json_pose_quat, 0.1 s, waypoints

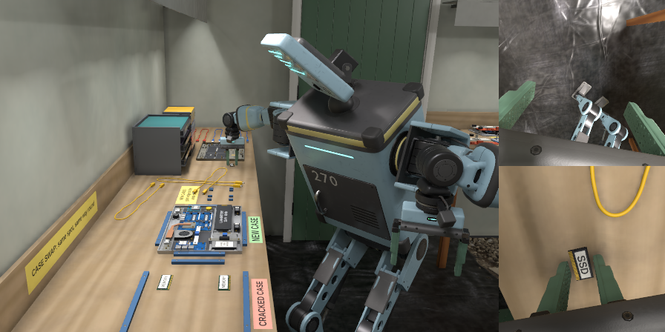R -144 -808 14, 0 -1 -100, 82 -57 0, 29. L 334 389 153, 0 0 -100, 47 -88 0, 110. Base. Camera 1143 752 591, -64 -71 -28, -75 66 1
{"right": {"position": [-0.144, -0.808, 0.014], "rotation": [0.004, 0.886, 0.464, -0.002], "gripper": 0.029}, "left": {"position": [0.334, 0.389, 0.153], "rotation": [0.002, -0.970, -0.241, 0.000], "gripper": 0.110}, "base": [0.000, 0.000, 0.000]}

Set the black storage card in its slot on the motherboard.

{"right": {"position": [-0.145, -0.807, 0.010], "rotation": [0.004, 0.886, 0.464, -0.003], "gripper": 0.018}}
